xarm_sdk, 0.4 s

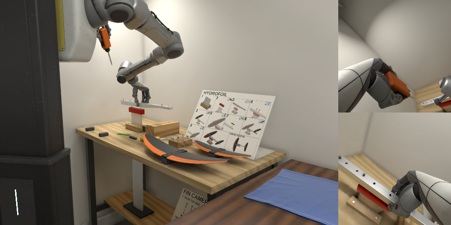R 697 -156 173, 1 1 -100, 79 -61 0, 20, tips 15 32 134, 25 68 135, 6 68 135, -11 67 131. L 638 32 553, 38 -10 -92, -82 42 -39, 36, tips 14 -23 134, 25 -74 135, 7 -75 135, -11 -68 131. Base. Camera -829 -554 391, 97 14 -17, 15 -99 0
right.set_servo_cartesian([696.6, -156.2, 172.6, 179.9, -0.5, 52.3])
right.set_gripper_position(165)
right.move_thumb(15.4, 31.5, 133.9)
right.move_index(24.8, 67.9, 135.2)
right.move_middle(6.2, 67.9, 134.9)
right.move_ring(-10.9, 67.1, 130.8)
left.set_servo_cartesian([638.2, 31.6, 552.6, -157.3, 4.8, -115.4])
left.set_gripper_position(294)
left.move_thumb(14.0, -22.5, 134.2)
left.move_index(24.9, -74.0, 135.0)
left.move_middle(7.0, -75.1, 135.0)
left.move_ring(-11.2, -68.4, 130.8)
base.move(0.0, 0.0, 0.0)

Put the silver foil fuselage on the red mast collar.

right.set_servo_cartesian([696.0, -156.5, 170.1, 179.6, -0.9, 52.3])
right.set_gripper_position(42)
right.move_thumb(16.5, 64.5, 120.9)
right.move_index(22.9, 50.2, 128.4)
right.move_middle(6.4, 59.0, 131.4)
right.move_ring(-10.6, 61.5, 129.1)
left.set_servo_cartesian([637.3, 31.6, 553.9, -157.1, 4.9, -115.4])
left.set_gripper_position(174)
left.move_thumb(14.9, -60.4, 121.2)
left.move_index(23.6, -56.1, 129.3)
left.move_middle(6.5, -61.0, 129.9)
left.move_ring(-10.5, -66.3, 130.1)
base.move(0.1, 0.0, 0.0)
